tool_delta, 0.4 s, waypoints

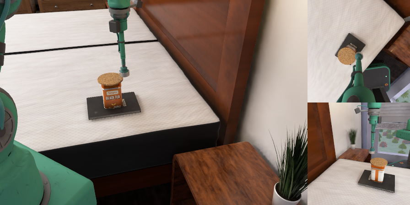R -110 453 892, 1 100 0, 86 -1 -51, 0. Camera 674, 0 55 83, 100 0 0

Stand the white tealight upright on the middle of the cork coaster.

R492437522501500500500
